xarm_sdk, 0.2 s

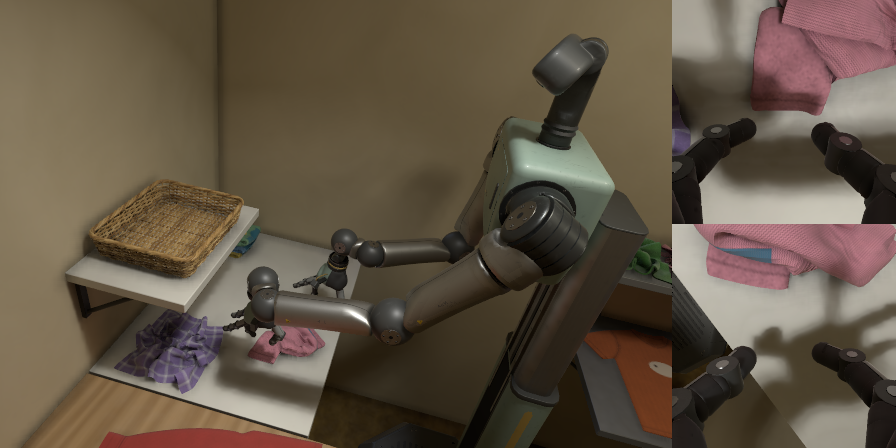R 482 -61 892, 12 4 -99, 92 -39 9, 40, tips 0 -29 145, 23 102 129, 0 28 146, -23 100 131. L 605 133 893, 4 -18 -98, -100 8 -5, 39, tips 0 29 145, 23 -101 131, 0 -28 146, -23 -100 132. Base. Camera 309 959 1833, 14 -83 -53, -96 -25 13
right.set_servo_cartesian([481.9, -61.1, 892.0, 174.7, -4.9, 67.5])
right.set_gripper_position(267)
right.move_thumb(0.0, -29.4, 145.0)
right.move_index(23.0, 102.5, 129.2)
right.move_middle(0.0, 27.9, 146.3)
right.move_ring(-23.0, 100.4, 131.2)
left.set_servo_cartesian([604.5, 133.0, 893.0, -177.0, -10.4, -95.3])
left.set_gripper_position(265)
left.move_thumb(0.0, 29.3, 144.7)
left.move_index(23.0, -100.7, 130.9)
left.move_middle(0.0, -27.8, 146.5)
left.move_ring(-23.0, -99.6, 131.9)
base.move(0.0, 0.0, 0.0)

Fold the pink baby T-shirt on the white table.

right.set_servo_cartesian([479.8, -46.8, 885.9, 176.5, -3.5, 61.3])
right.move_thumb(0.0, -29.3, 145.0)
right.move_index(23.0, 102.3, 128.5)
right.move_middle(0.0, 28.4, 146.5)
right.move_ring(-23.0, 103.6, 128.0)
left.set_servo_cartesian([604.6, 132.8, 892.9, -177.0, -10.4, -95.3])
left.set_gripper_position(270)
left.move_thumb(0.0, 29.7, 144.8)
left.move_index(23.0, -102.9, 128.7)
left.move_middle(0.0, -28.1, 146.6)
left.move_ring(-23.0, -103.4, 128.2)
base.move(-0.2, 0.0, 0.0)
